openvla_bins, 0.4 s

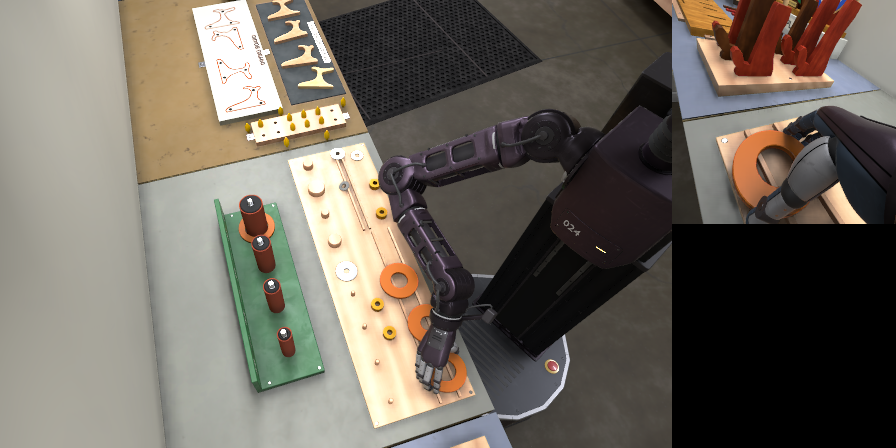R 230 309 999, 26 68 68, -58 67 -46, 81, tips 13 -12 103, 18 86 105, 3 87 105, -10 82 102, -23 83 88. Base. Camera 1028, 1 -52 -85

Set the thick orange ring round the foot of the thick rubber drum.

95 97 116 128 144 154 224 128 128 128 128 128 128 128 128 128 128 128 128 128 128 128 128 128 128
